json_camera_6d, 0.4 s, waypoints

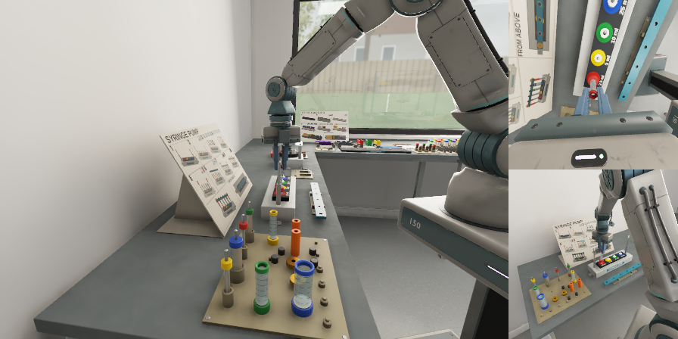R 80 -12 750, 1 97 26, 99 -5 15, 14. Camera 338, -1 -96 -26
{"arm": {"position": [0.080, -0.012, 0.750], "rotation": [-0.156, -0.252, 0.955, 0.988, -0.054, 0.147], "gripper": 0.014}}

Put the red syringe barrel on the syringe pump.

{"arm": {"position": [0.079, -0.009, 0.750], "rotation": [0.677, -0.198, 0.709, 0.736, 0.160, -0.658], "gripper": 0.000}}
